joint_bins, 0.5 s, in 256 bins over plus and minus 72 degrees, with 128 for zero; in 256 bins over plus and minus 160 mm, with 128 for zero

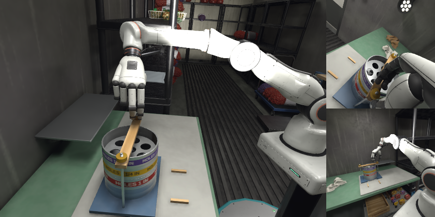R joints 22 57 33 -4 121 -141, 740 -129 244, 0 1 -100, 17 99 1, 42, tips 21 35 177, 33 98 178, 9 98 178, -14 57 93, -30 55 84. Torso joints 556. Base. Camera 817 531 571, -23 -87 -43, -97 23 6

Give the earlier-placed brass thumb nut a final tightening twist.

128 127 134 131 123 128 63 128 132 128 128 123 128 128 124 128 128 128 128 128 128 128 128 128 128 128
